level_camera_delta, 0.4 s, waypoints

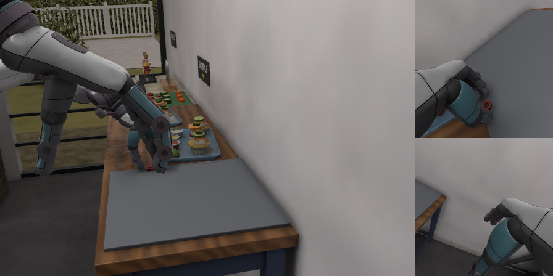R -139 184 466, 1 100 0, 100 -1 9, 119, tips 21 -14 152, 30 130 154, 6 130 155. L -190 461 1115, 0 100 0, -100 0 -9, 37, tips 21 -29 153, 33 -86 155, 9 -86 155. Camera 496, -1 33 94, 100 3 0

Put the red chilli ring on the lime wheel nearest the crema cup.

R500500500t500500500i500500500m500500500 L500506500500500500501t500500500i500500500m500500500
